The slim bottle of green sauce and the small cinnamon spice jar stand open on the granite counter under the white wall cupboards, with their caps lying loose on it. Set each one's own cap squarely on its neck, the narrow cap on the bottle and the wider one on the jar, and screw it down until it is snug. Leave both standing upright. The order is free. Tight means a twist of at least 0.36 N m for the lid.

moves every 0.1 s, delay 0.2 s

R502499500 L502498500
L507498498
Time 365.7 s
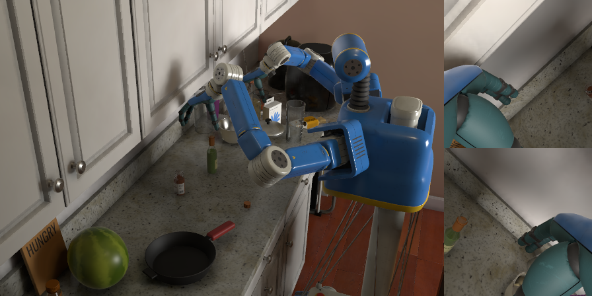C529 R525719757500600500407500538096t515488623i521606624m504606625e592701813 L479699657500600500593500462096t515512623i521394624m504394625e532698586

L514498495
L524499492
L531499489
R502498500 L532498489
L527498490
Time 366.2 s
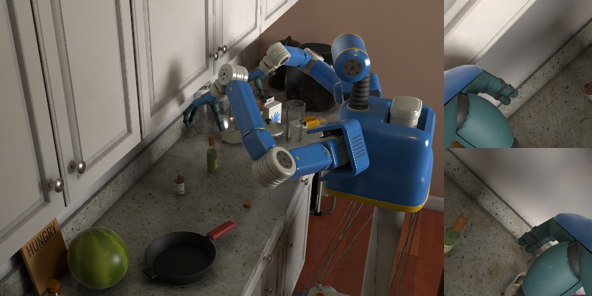C529 R525720757500600500407500538096t515488623i521606624m504606625e592701813 L484699655500600500593500462096t515512623i521394624m504394625e535697583

L518498494
L509499498
hold
hold
R501499501
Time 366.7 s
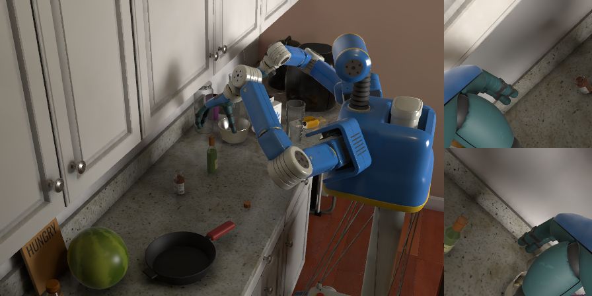C529 R525719757500600500407500538096t515488623i521606624m504606625e592701813 L493699651500600500593500462096t515512623i521394624m504394625e545694577

hold
hold
L503497500
L504497500
L503497500
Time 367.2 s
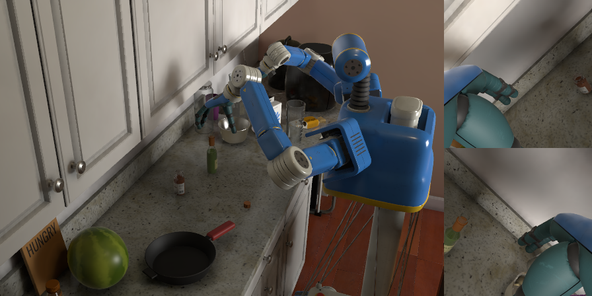C529 R525719757500600500407500538096t515488623i521606624m504606625e592701813 L493699651500600500593500462096t515512623i521394624m504394625e545694577

hold
hold
R502498500 L502497500
R502493500e500495500 L502493500e500494500
R501485500e500486500 L502485500e500486500
R501475501e500478500 L502476501e498479501
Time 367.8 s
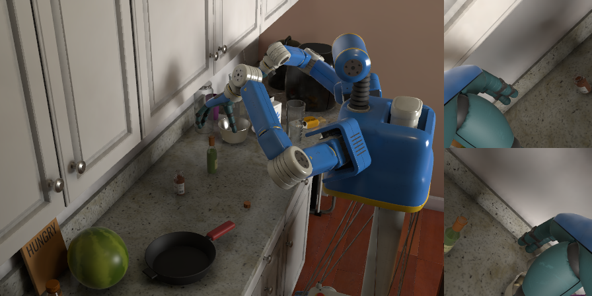C529 R525719757500600500407500538096t515488623i521606624m504606625e592701813 L493699651500600500593500462096t515512623i521394624m504394625e545694577

R502469501e499474499 L502469501e494477503
R502470501e499474499 L502469501e495477503
R502474500e499476499 L501473500e497478502
R501476500e500478500 L501476500e498479501
R501477500e500479500 L501477500e499479500
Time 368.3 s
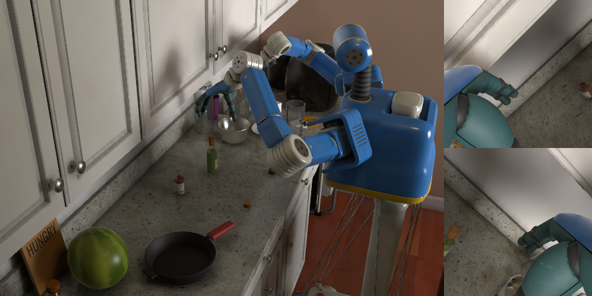C529 R525708757500600500407500538096t515488623i521606624m504606625e592691813 L493687651500600500593500462096t515512623i521394624m504394625e544685577

R501477500e500479500 L502477500e499479500
R502480500e500481501 L502480500e501479499
R502487501e501485501 L502487501e503481497
Le503488498
L502498501
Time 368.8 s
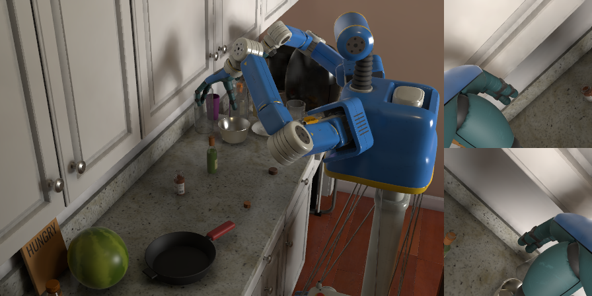C529 R525698757500600500407500538096t515488623i521606624m504606625e592681813 L493678651500600500593500462096t515512623i521394624m504394625e544675577

L502499500
hold
hold
R500505499497503502500t500506501i500494501m500493500e504499502 L504510504500496500500t500494501i500506501m500507500
R498514498493506503500t500512501i500488501m500488500e508500504 L507524509500491501500t500489501i500512501m500512500
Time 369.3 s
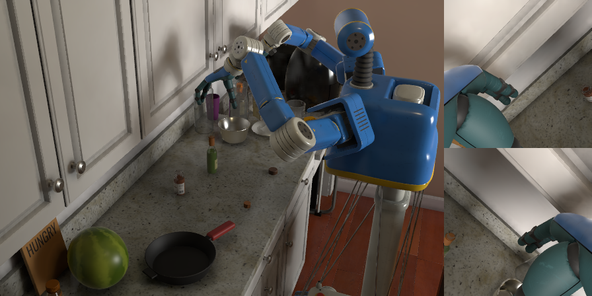C529 R525698757500600500407500538096t515488623i521606624m504606625e592679813 L493677651500600500593500462096t515512623i521394624m504394625e545671576

R494526498489510506500i500486501m500488500e510508506 L511542515500484500500t500488501i500514501m500512500
R492534498486513507500t500512500i500489500m500488500e508520507 L513553519500480500500t500487500i500512500m500512500
R489541497483516510500t500510501i500495501m500497500 L513561521500477500500t500488500i500511500m500512500
R488546496482518511500t500505500i500497500m500496500 L513564523500475500500t500488500i500511500m500512500
R487548495482518513500t500512500i500493500m500496500 L513564522500474500500t500498500i500501500m500501500
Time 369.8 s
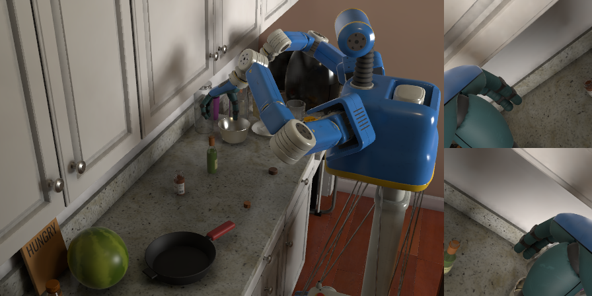C529 R521710755490598484415500552071t515504624i521589626m504591625e596685816 L497697657500600500599500486069t515495624i521412626m504411625e543674577

R488548495483518514500t501523498i500485499m500491499 L514564522500474500500t500488500i500506500m500503500
R489549494483519516500t500502500i500500499m500498500 L515564520500475501500t500496500i500504500m500505500e461528534
R489548493484519517500t500491500i500505500m500501500 L516564520500475501500i500504500m500505500e465516537
R489549492485519518500i500509500 L517563518500475500500m500501500e469507538
R490547492487517517500 L518561516500475500500t501486498i500510499m500504499e470508541
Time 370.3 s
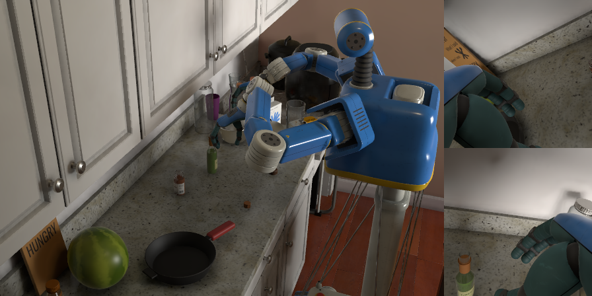C529 R514730752464587467432500573051t516518624i521582625m504586625e598699817 L502724666500600500597500522050t515485625i521420626m504418625e528686587

R493534495491513513500 L513544511500482500500t500501500i500501500m500501500e479505532
R496519497495508509500 L509527506500489501500t500492499i500506499m500505499e488502521
R497509494498504506500e494505496 L506514502501494500500t499507500i500495500m500500501e494501511
R498506491498502504500e483470501 L506510501501495500500e494502509
R498506495498503504500e476437503 L506509501500495500500m500499500e494501509
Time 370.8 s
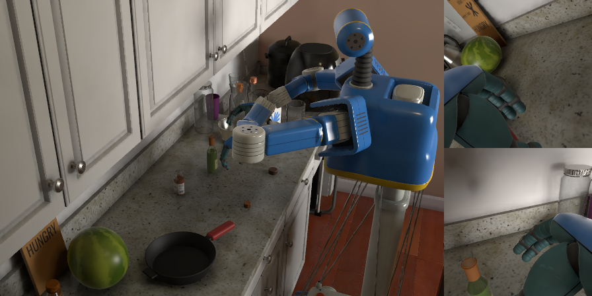C529 R509747750440571464449500586068t515505625i521588625m504588625e599720813 L508746672499600500587501550041t516480624i521425625m504422625e517689603

R499510494497503503500e466419497 L505512502500495500500e494502512
R499510495497503503500e459413483 L504511503500495500500e495503511
R499509500498504502500e456408469 L504511503500495500500e496502510
R500510501498505502500e457416457 L505511502500495500500e495502510
R500508502498505502500e458424444 L506510502500496500500e496501510
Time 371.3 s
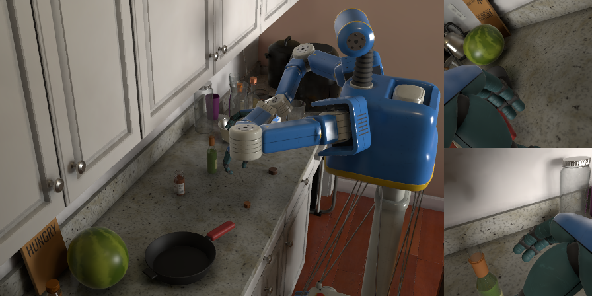C529 R508751746434566464452500588068t515505625i521588625m504588625e587695811 L510752673499600500583501556049t515485624i521421625m504422625e515690607

R499512502498507505500e454439428 L508517504500493500500e493502515
R494519504498510509500e452469425 L512529507500488500500e490504527
R492529501496513513500e455509438 L517541510500483500500e487507539
R491534497495513514500e465540461 L519547511500481500500e489518540
R492534495495513514500e473551472 L519549512500481500500
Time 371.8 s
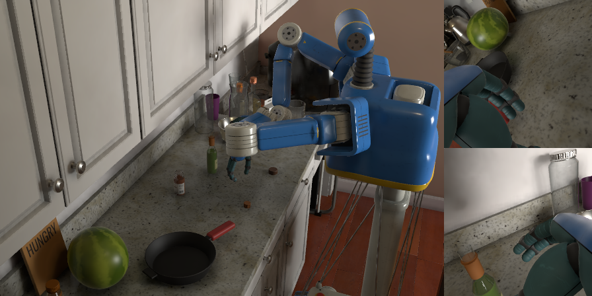C529 R505759747422556470464499593068t515505625i521588625m504588625e562666780 L514763675500600500572500569049t515485624i521421625m504422625e511692618

R494528495496511512500e481546478 L516542510500485500500e498541520
R497522495497509510500e487538483 L513532507500491500500e503543510
R500512496e494524491 L508517502e504529501
L505507500
R501499500500501501500
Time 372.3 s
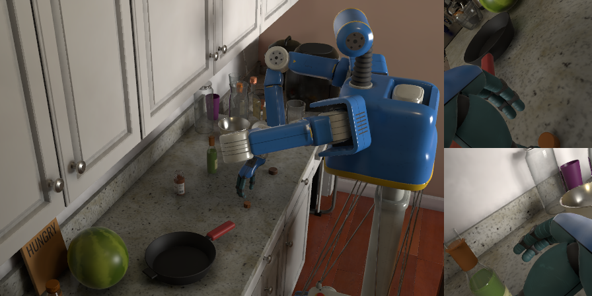C529 R501771746410540480479500598068t515505625i521588625m504588625e554683771 L520781679500600499557501582049t515485624i521421625m504422625e509705628

hold
R501499501500500500500
hold
hold
L500499501
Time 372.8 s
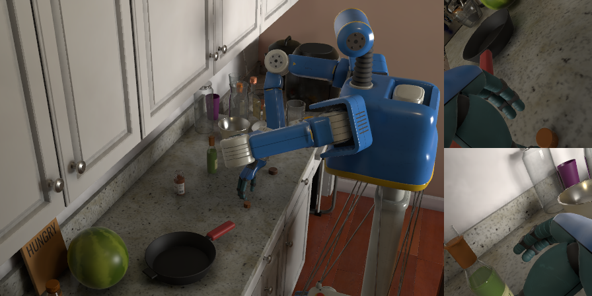C529 R501771746410539481480500598068t515505625i521588625m504588625e553686770 L520782679500600500557500582049t515485624i521421625m504422625e510708628

hold
hold
hold
R496501501t500504500i500497500m500496500 L501503501t500496500i500503500m500503500
R489503500t500505500i500495500m500495500 L502509501501500500500t500495500i500505500m500504500
R481506499t500505500m500495500 L502517501m500504500
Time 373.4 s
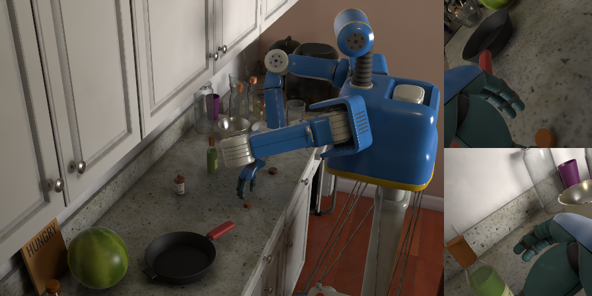C529 R501771746410539481480500598068t515505625i521588625m504588625e553686770 L520782679500600500557500582049t515485624i521421625m504422625e510708628

R475508498t500504500i500495500m500496500 L502522500t500500501i500501500m500499500
R474508497t500504500i500497500m500499500 L502523500t501492499i500505499m500502499
R476506497t500513499i500492500m500496500 L502521500t500498500i500502500m500502500
R483503497t500503500i500497500m500498500 L501514501t501491499i500506500m500504500
R489501498t500499500i500501500m500499500 L502509500t500502501i500499501m500501501
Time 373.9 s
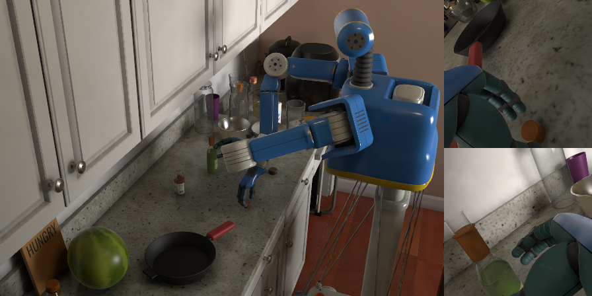C529 R491775745410539481480500598055t515512625i521581625m504582625e553689768 L520791680500600500557500582038t515479624i521427625m504425624e511713628

R495499499m500501500 L502504500t500494499i500504499m500501500
Rt500496500 Lt499504500i500498500m500499500
Lt500503500i500498500
hold
hold
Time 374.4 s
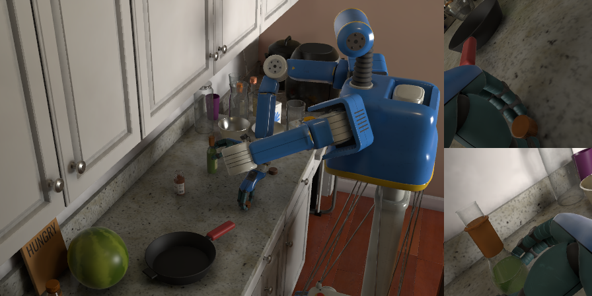C529 R487776744410539481480500598053t515513624i521581625m504581625e552691767 L520795680500600501557500582032t515476624i521430625m504427625e511716629

Li500498500
hold
R502498501
hold
Li500499501
R502498500
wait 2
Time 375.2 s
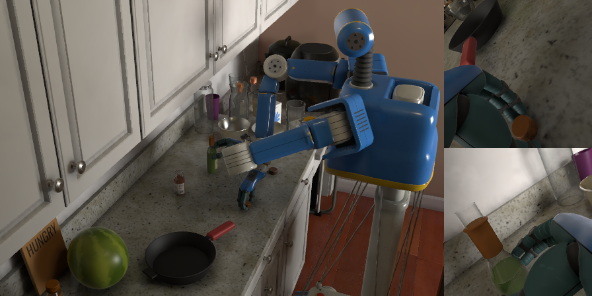C529 R487776744410539481480500598054t515512624i521581625m504581625e552691767 L520795680500600501557500582037t515479624i521427625m504427625e511716629

R501499500t500506500i500495500m500495500 L501500500t500490500i500506499m500510500
L501500500499500500500
R501500499i500495500m500495500 Lt500494500i500506499m500506500
Rt500504500i500495500m500495500 Lt500497500i500505500m500504500
R501499500t500504500i500495500m500495500 Lt500497500
Rt500504500i500495500m500495500 Li500504500
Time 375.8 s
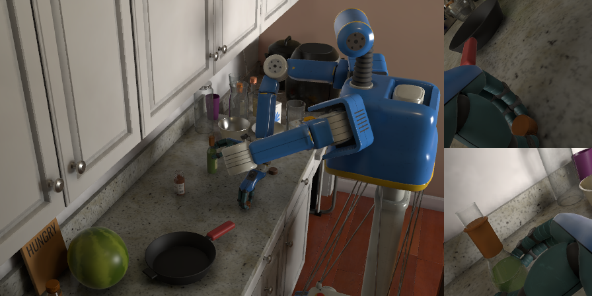C529 R487776744410539481480500598044t515517624i521577625m504577625e552691767 L520795680500600500557500582023t515472624i521432625m504435625e511716629

Rt500506499i500496499m500498499 Lt500494498i500503499
Rt502522495i500487497m500494498 Lt501481494i500511497m500506498
Rt503536488i499478493m500489496 Lt503471489i499517494m500509496
Rt504539486i499475492m500487496 Lt502475491i499515495m500508496
Rt504539486i499473492m500486496 Lt502477492m500509496
